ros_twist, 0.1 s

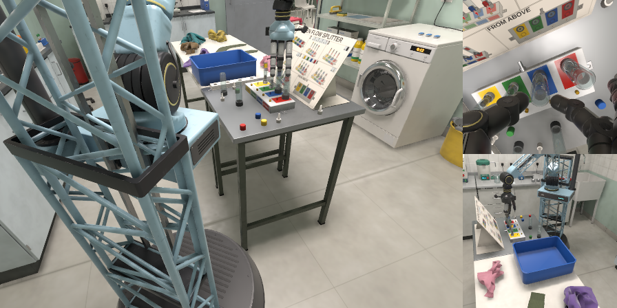R 727 -140 962, 0 0 -100, -96 -28 0, 29, tips 0 -27 176, 30 100 175, 0 25 178, -30 99 175. Base. Camera -334 -398 1290, 72 35 -60, 40 -91 -5

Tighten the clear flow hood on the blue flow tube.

twist: {linear: {x: 0.000, y: 0.000, z: 0.000}, angular: {x: -0.01, y: 0.01, z: 1.73}}
gripper: {position: 0.038}
thumb: {thumb_x: 0.000, thumb_y: 0.000, thumb_z: 0.000}
index: {index_x: 0.000, index_y: 0.047, index_z: -0.033}
middle: {middle_x: 0.000, middle_y: 0.000, middle_z: 0.000}
ring: {ring_x: 0.000, ring_y: 0.046, ring_z: -0.033}
cmd_vel: {linear: {x: 0.000, y: 0.000}, angular: {z: 0.00}}
